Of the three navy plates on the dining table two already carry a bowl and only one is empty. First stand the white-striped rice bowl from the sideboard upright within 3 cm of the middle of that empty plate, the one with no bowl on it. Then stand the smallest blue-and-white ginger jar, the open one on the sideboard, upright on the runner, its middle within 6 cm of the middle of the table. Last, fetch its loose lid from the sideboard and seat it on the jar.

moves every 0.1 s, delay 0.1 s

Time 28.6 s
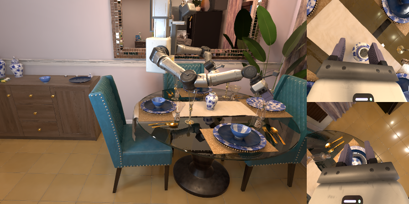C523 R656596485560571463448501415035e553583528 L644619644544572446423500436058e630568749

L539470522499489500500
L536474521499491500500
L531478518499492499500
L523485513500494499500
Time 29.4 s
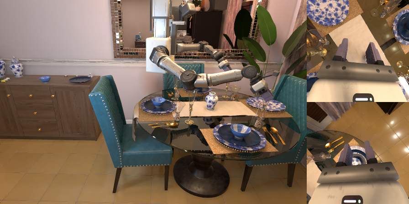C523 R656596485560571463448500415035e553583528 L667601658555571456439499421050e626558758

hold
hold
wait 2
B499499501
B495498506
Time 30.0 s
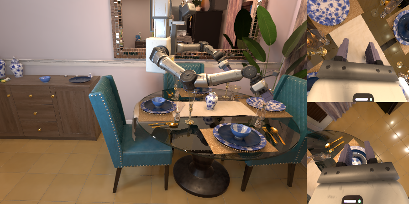C523 R656596485560571463448500415035e553583528 L667601658556571457439499420047e626558758

B487496516
B478494528
B469491538
B461489548
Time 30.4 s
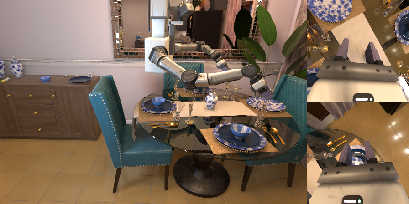C523 R659596492562571466452501412035e554583530 L662601665558571460443499418047e617558763

B453489556
B446490563
B440492568
B436494573
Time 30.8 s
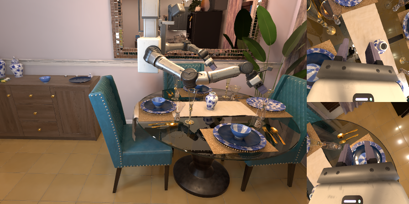C523 R665596519566571477467501406035e555583539 L640601691564571470457499410047e579558779

B433497576
B432502577
B433506576
B435509574
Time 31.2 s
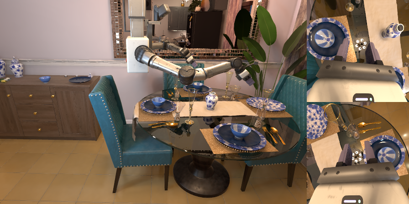C523 R664596564570571492489500401035e553583558 L600601725569571485479499402047e521558797

B440512570
B446514564
B453515557
B460515550
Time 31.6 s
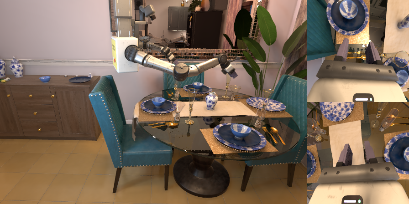C523 R655596605570571506508500400035e546583581 L562601751570571498498499400047e464558808

B469513541
B477510531
B485507520
B494504509
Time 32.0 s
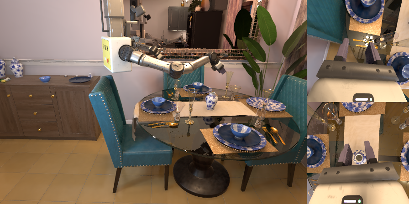C523 R643596640568571517523500403035e540583597 L528601770570571509513499401047e429558811

B496502506
B492504512
B484509524
B475514535
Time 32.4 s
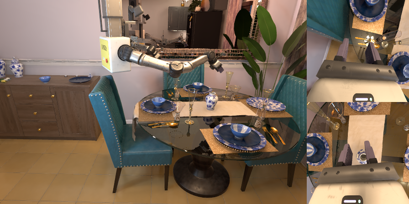C523 R641595646568571519526500403035e539583601 L523601773570571511516499401047e421558811

B467519546
B462524554
B458529562
B455535568
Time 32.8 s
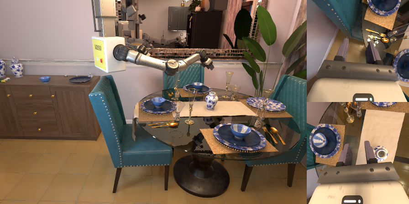C523 R626596677565571528539500408035e531583618 L492601786567571520529499404047e387558811

B453540573
B452544577
B454547579
B458550578
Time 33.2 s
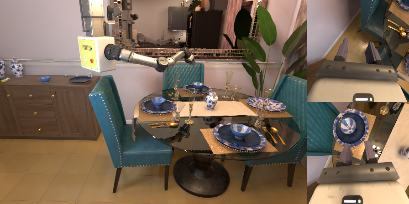C523 R591596727557571541558500418035e512583649 L437601805561571534549499413047e329558806

B462551576
B466551573
B472549568
B478545562
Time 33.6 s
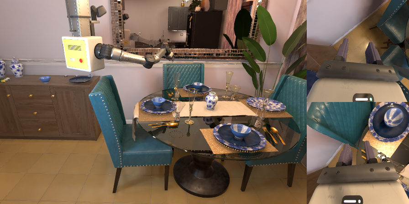C523 R543596777546571553575500434035e484583682 L374601816552571548568499427047e269558793

B482539555
B486533546
B491527536
B495519526
